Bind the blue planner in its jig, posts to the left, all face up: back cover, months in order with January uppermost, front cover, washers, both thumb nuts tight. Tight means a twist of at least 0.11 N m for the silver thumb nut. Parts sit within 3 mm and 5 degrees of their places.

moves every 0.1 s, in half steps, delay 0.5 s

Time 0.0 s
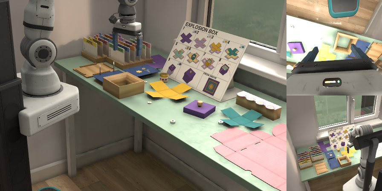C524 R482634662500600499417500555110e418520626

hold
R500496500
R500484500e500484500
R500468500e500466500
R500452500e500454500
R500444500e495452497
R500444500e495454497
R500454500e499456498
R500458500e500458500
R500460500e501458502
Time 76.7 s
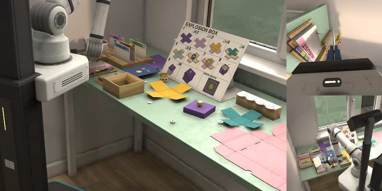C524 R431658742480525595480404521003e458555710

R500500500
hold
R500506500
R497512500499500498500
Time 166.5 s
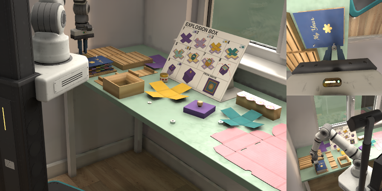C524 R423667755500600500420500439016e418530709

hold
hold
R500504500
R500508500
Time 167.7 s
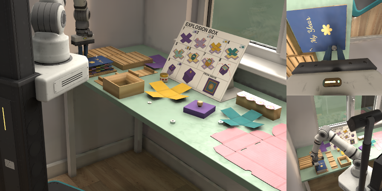C524 R424674755500600500420500439016e419534712

hold
hold
hold
hold
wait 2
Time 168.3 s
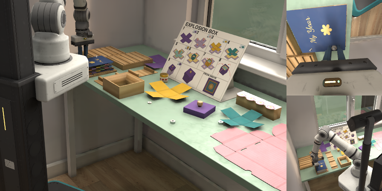C524 R423674755500600500420500439027e419534712

R500484500
R503468497
R516452482500502500500
R533450462500506500500
R553466438500508500500
R565486422500510500500
R572498414498510501500
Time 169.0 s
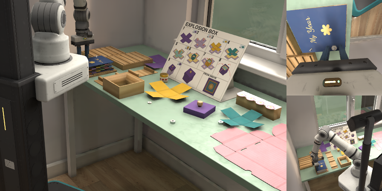C524 R423672755500600500420500439030e418532710

R573498413500510500500
R573498413499510498500
R573498413499512498500
R573498413499512498500
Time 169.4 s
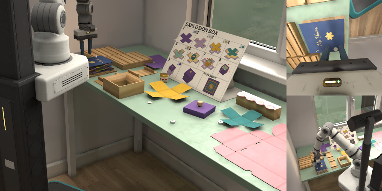C524 R431664746500600500418500443030e425523702

R573498413500510500500
R573498413500510500500
R575498412499512498500
R575498412499512498500
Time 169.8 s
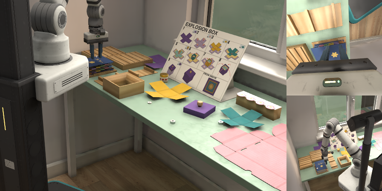C524 R446664728500600500414500449030e436519695

R573498413499510498500
R573500413499510498500
R573500413499510498500
R573498413499512498500
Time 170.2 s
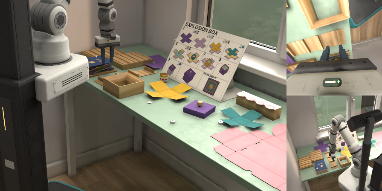C524 R462664710499600501410500456030e448517685

R575498412500512500500
R575498412500510500500
R576500413499510498500
R573500413497510500500
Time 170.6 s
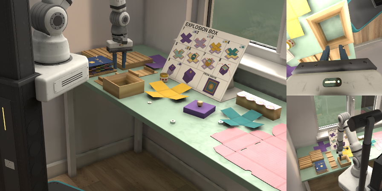C524 R477664692500600500407500463030e460516673

R573504416497510500500
R565522425499510498500
R553546438499508498500
R533566462
